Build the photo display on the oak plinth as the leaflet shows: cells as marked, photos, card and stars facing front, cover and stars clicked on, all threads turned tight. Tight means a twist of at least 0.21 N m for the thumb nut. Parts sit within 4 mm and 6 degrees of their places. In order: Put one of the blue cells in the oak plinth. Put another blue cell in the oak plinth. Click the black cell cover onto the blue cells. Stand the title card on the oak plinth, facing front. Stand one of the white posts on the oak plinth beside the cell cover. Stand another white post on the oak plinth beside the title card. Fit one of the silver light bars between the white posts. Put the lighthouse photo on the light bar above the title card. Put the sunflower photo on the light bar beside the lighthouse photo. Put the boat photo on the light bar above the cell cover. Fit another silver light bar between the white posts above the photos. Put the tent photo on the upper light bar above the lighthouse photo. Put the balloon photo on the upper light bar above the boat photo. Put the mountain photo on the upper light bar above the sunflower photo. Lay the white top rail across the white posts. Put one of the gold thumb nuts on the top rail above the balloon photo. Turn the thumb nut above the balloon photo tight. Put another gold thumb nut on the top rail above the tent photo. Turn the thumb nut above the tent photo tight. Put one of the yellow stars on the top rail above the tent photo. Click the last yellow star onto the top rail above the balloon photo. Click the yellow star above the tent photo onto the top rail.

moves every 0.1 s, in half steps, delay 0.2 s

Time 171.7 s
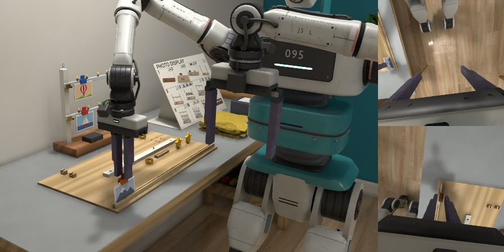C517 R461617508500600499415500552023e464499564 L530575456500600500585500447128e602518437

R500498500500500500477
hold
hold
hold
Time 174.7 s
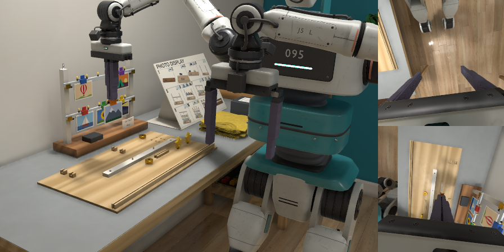C517 R442578579500600499415501553002e500490625 L530575456500600500585500447128e602518437

R474464591e523512520
R476462590502502501500
R476462590
R476462590
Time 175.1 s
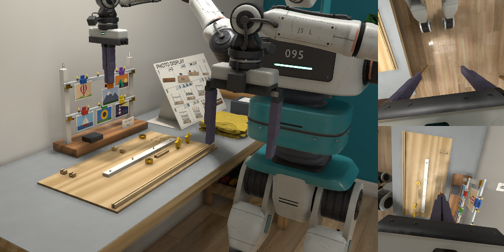C517 R437571597500600499415501553002e504494629 L530575456500600500585500447128e602518437

R476464590
R476466590
R477474581503502499500
R478490568
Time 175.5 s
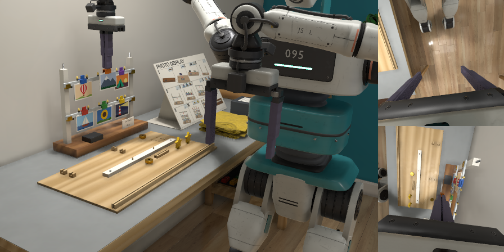C517 R432562617500600499416501554002e506495631 L530575456500600500585500447128e602518437

R481516545
R485536526
R489536512
R495524504
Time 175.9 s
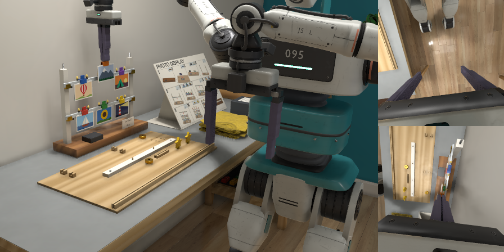C517 R427561632500600499416501555002e502499631 L530575456500600500585500447128e602518437

R497512501
hold
hold
hold
